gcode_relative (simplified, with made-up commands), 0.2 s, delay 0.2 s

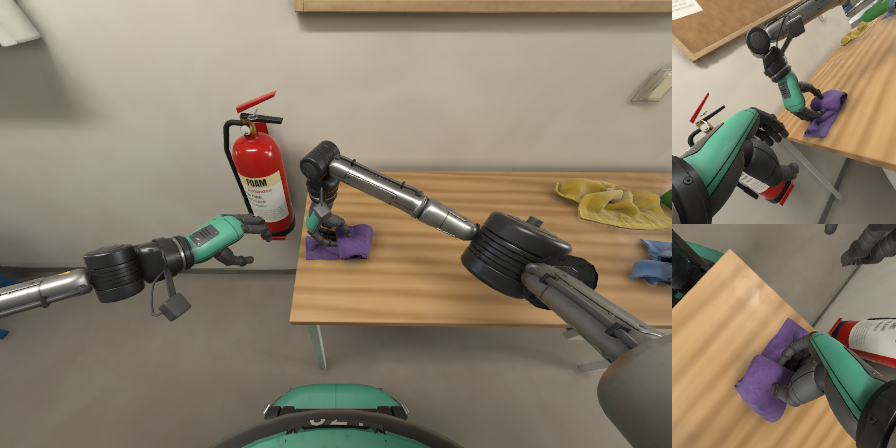R 476 -10 864, 4 -62 -79, -3 79 -62, 29, tips 15 25 125, 21 69 125, 4 69 126, -13 70 121, -28 71 109. L 407 171 916, 34 -31 -89, -67 58 -46, 44, tips 15 -18 124, 21 -77 125, 4 -76 125, -12 -77 121, -27 -78 109. Base. Head 0 43. Camera 126 0 1317, 66 0 -75, 0 -100 0

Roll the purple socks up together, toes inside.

T1 G91 G1 X1.1 Y-0.3 Z9.9 A5.0 B0.0 C-0.5 S36.8
T1 M100 (thumb) -0.1 -1.9 0.0
T1 M100 (index) 0.0 1.5 0.0
T1 M100 (middle) 0.0 1.0 0.0
T1 M100 (ring) 0.0 1.6 0.0
T1 M100 (little) 0.0 2.0 0.0
T2 G91 G1 X5.9 Y9.0 Z5.6 A0.8 B1.3 C1.6 S44.3
